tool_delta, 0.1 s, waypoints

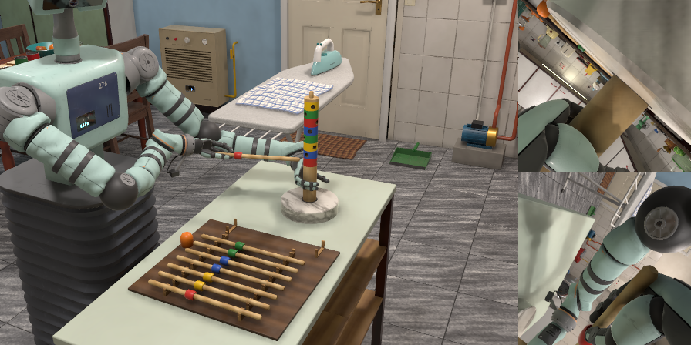R -106 677 1566, 93 29 -20, 21 1 98, 6, tips 13 28 104, 18 46 106, 3 48 105. L 158 739 1491, 73 0 -69, 69 0 73, 36, tips 12 -15 105, 18 -64 105, 3 -63 105. Base. Camera 1657, -1 42 91, 100 2 0

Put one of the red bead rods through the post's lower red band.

R495499511500500500494t500504499i500498499m500499499 L500499499500500500501t500500500i500500500m500500500 B500501500
